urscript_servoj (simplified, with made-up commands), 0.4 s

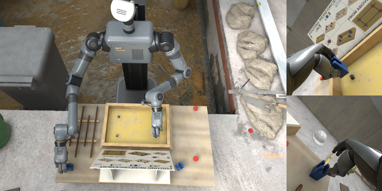R joints 32 37 -17 72 25 -38 11, 770 -371 280, 39 -11 -91, 92 13 38, 58, tips 17 9 124, 27 84 125, 6 84 124, -13 40 66. L joints 5 32 -33 124 -17 -69 46, 554 173 297, 38 13 -92, -92 2 -38, 36, tips 16 -20 124, 26 -72 125, 6 -72 124, -14 -42 56. Torso joints 582. Base. Camera 966 120 1609, -45 -2 -89, -3 100 -1
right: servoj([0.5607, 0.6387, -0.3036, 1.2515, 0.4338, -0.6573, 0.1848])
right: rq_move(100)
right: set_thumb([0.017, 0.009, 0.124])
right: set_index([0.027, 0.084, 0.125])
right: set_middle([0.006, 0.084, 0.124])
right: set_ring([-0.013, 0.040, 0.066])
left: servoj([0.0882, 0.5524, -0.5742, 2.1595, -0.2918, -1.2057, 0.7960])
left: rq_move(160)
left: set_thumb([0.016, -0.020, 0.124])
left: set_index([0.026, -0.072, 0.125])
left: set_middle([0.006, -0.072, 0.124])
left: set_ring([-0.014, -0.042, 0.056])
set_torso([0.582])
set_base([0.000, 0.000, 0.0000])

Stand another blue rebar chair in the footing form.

right: set_index([0.027, 0.083, 0.125])
left: servoj([0.0909, 0.5428, -0.5872, 2.1117, -0.2891, -1.1925, 0.7958])
left: rq_move(200)
left: set_thumb([0.019, -0.040, 0.119])
left: set_index([0.025, -0.063, 0.123])
left: set_middle([0.006, -0.064, 0.122])
left: set_ring([-0.013, -0.042, 0.056])
set_base([0.000, 0.000, -0.0001])
